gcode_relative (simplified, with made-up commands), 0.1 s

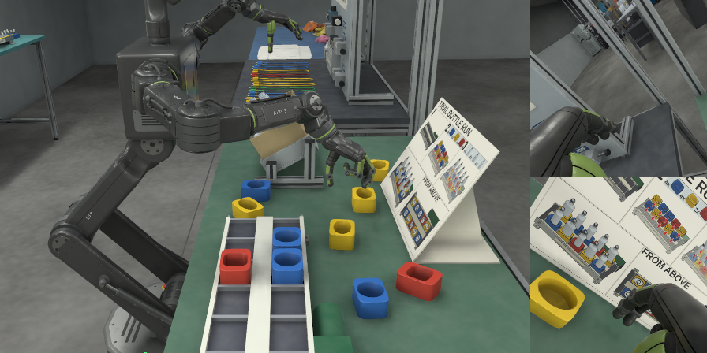R 523 -294 111, 0 0 -100, 100 -3 0, 68, tips 15 5 125, 24 89 125, 7 89 126, -10 40 66, -22 39 60. L 374 413 337, 30 11 -95, -89 -32 -31, 96, tips 15 12 123, 21 -106 124, 4 -106 125, -13 -107 122, -28 -104 102. Base. Camera 365 -1531 654, -3 92 -39, 100 3 -2

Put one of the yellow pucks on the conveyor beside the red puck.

T1 G91 G1 X12.0 Y20.3 Z-4.4 A0.0 B0.0 C0.0 S68.4
